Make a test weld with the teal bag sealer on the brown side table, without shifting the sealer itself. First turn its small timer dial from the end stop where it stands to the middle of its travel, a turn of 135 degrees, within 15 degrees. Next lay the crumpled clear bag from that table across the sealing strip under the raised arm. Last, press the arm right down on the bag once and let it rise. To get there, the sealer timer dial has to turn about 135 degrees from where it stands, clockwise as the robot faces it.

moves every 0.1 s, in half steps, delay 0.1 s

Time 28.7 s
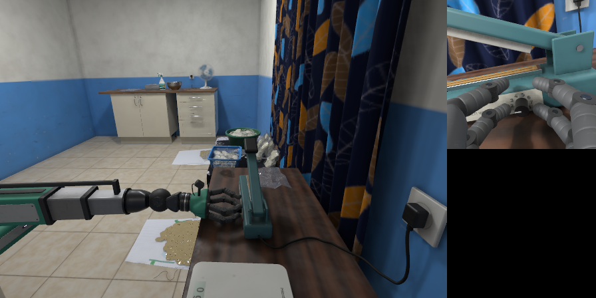C520 R508604401600510500499508400026t518478646i518521647m482522647r482479647e422598401

R500500510451494499500
R500502507452496501500
R500502507457496500500
R501502504466496499500t500504500i500495500m500495500r500505500
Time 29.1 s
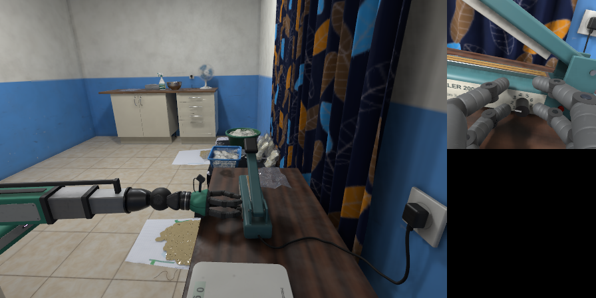C520 R508605403599510500502471404026t518478646i518521647m482522647r482479647e422598402

R499500503481498501500
Rt500504500i500494500m500494500r500506500
R500500500t500504500m500495500r500504500
R500500500500500500500t500503499i500495498m500495498r500505498
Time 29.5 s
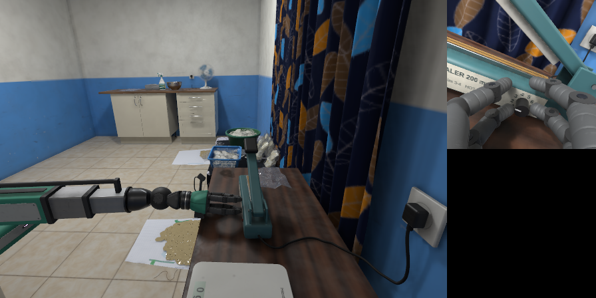C520 R508605404599510500504460408017t518483646i518516647m482517647r482483647e422598403

Rt500507497i500488495m500487495r500513495
R500500500503500501500t500512494i500481491m500480490r500521490
R501500497514502500500t500509496i500486493m500481491r500519491
R499498496529502500500t500504498i500493497m500483492r500518492
